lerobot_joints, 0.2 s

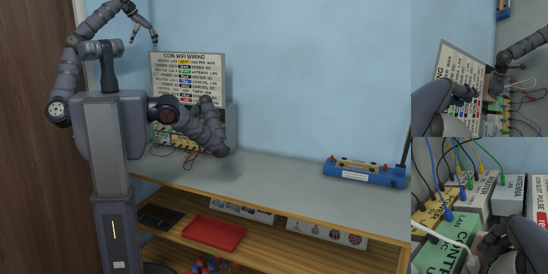R joints 17 43 2 112 50 -68 -59, 581 -366 992, 61 -36 -71, 51 86 0, 27, tips 15 18 124, 15 76 125, 7 44 70, -10 40 61, -22 40 56. L joints 143 -3 -85 42 -47 96 156, 423 -93 1450, 15 16 -97, -13 98 15, 96, tips 15 12 123, 21 -106 124, 4 -106 125, -13 -107 122, -28 -104 102. Torso joints 702. Base. Camera -1350 -373 1599, 94 -1 -35, -2 -100 -3
{"right_j1.pos": 17.4, "right_j2.pos": 43.0, "right_j3.pos": 1.9, "right_j4.pos": 112.3, "right_j5.pos": 50.1, "right_j6.pos": -68.4, "right_j7.pos": -58.6, "right_grip.pos": 28, "right_thumb_x.pos": 15.0, "right_thumb_y.pos": 18.4, "right_thumb_z.pos": 124.2, "right_index_x.pos": 14.8, "right_index_y.pos": 75.6, "right_index_z.pos": 125.3, "right_middle_x.pos": 6.6, "right_middle_y.pos": 44.3, "right_middle_z.pos": 70.2, "right_ring_x.pos": -9.9, "right_ring_y.pos": 40.2, "right_ring_z.pos": 61.4, "right_little_x.pos": -21.7, "right_little_y.pos": 39.7, "right_little_z.pos": 55.8, "left_j1.pos": 142.7, "left_j2.pos": -3.3, "left_j3.pos": -85.2, "left_j4.pos": 42.3, "left_j5.pos": -46.6, "left_j6.pos": 96.2, "left_j7.pos": 156.3, "left_grip.pos": 100, "left_thumb_x.pos": 15.1, "left_thumb_y.pos": 12.0, "left_thumb_z.pos": 123.1, "left_index_x.pos": 21.1, "left_index_y.pos": -105.7, "left_index_z.pos": 124.2, "left_middle_x.pos": 4.0, "left_middle_y.pos": -106.2, "left_middle_z.pos": 125.3, "left_ring_x.pos": -12.5, "left_ring_y.pos": -106.9, "left_ring_z.pos": 121.6, "left_little_x.pos": -28.1, "left_little_y.pos": -104.4, "left_little_z.pos": 102.2, "t1.pos": 701.8, "forward.pos": 0.0, "left.pos": 0.0, "turn_left.pos": 0.0}

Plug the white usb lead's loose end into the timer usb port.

{"right_j1.pos": 17.3, "right_j2.pos": 43.0, "right_j3.pos": 1.9, "right_j4.pos": 112.3, "right_j5.pos": 50.1, "right_j6.pos": -68.5, "right_j7.pos": -58.5, "right_grip.pos": 28, "right_thumb_x.pos": 15.1, "right_thumb_y.pos": 17.8, "right_thumb_z.pos": 124.2, "right_index_x.pos": 14.4, "right_index_y.pos": 76.0, "right_index_z.pos": 124.8, "right_middle_x.pos": 6.6, "right_middle_y.pos": 43.7, "right_middle_z.pos": 73.8, "right_ring_x.pos": -10.0, "right_ring_y.pos": 39.6, "right_ring_z.pos": 64.2, "right_little_x.pos": -21.8, "right_little_y.pos": 39.8, "right_little_z.pos": 57.8, "left_j1.pos": 142.7, "left_j2.pos": -3.3, "left_j3.pos": -85.2, "left_j4.pos": 42.4, "left_j5.pos": -46.6, "left_j6.pos": 96.2, "left_j7.pos": 156.3, "left_grip.pos": 100, "left_thumb_x.pos": 15.0, "left_thumb_y.pos": 12.0, "left_thumb_z.pos": 123.1, "left_index_x.pos": 21.1, "left_index_y.pos": -105.6, "left_index_z.pos": 124.2, "left_middle_x.pos": 4.0, "left_middle_y.pos": -106.2, "left_middle_z.pos": 125.3, "left_ring_x.pos": -12.6, "left_ring_y.pos": -106.9, "left_ring_z.pos": 121.5, "left_little_x.pos": -28.2, "left_little_y.pos": -104.4, "left_little_z.pos": 102.2, "t1.pos": 701.8, "forward.pos": 0.0, "left.pos": 0.0, "turn_left.pos": 0.0}
